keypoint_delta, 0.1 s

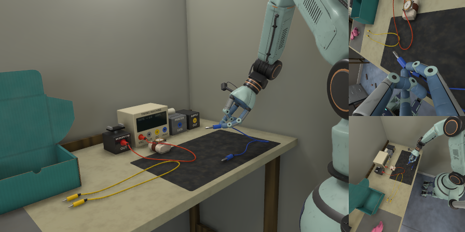R 156 277 949, -65 74 -20, 67 67 31, 14, tips 0 28 101, 10 0 145, -7 -2 144. Base. Camera 391, -1 24 97, 100 5 0

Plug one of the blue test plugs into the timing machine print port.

R483497508500506533483488520t500500499i490500496m511498494 B500500500
